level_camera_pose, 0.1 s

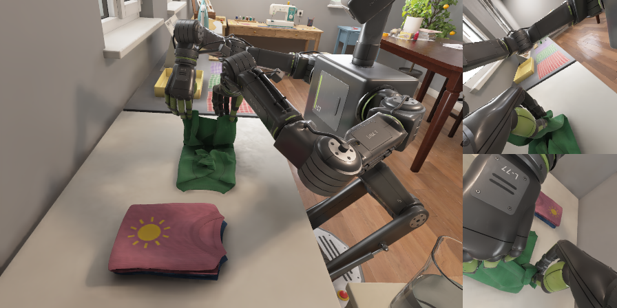R -103 349 782, -1 97 22, -11 22 -97, 1, tips 15 33 125, 21 49 125, 7 51 126, -13 47 122, -28 49 110. L 25 348 794, 0 99 17, 19 17 -97, 1, tips 14 -36 125, 20 -52 126, 4 -52 126, -13 -48 122, -28 -49 110. Base. Camera 495, 4 52 85, 100 -7 0
R474587446499597522489522403001t500500500i500500500m500500500r500500500l500500500 L506587448500599517519517403001t500500500i500500500m500500500r500500500l500500500 B500500500

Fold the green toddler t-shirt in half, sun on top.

R474587444500597524489523403000t504533486i498483492m498490494r501500500 L506587447499598518519518403000t505467485i499520491m501509495r500501500
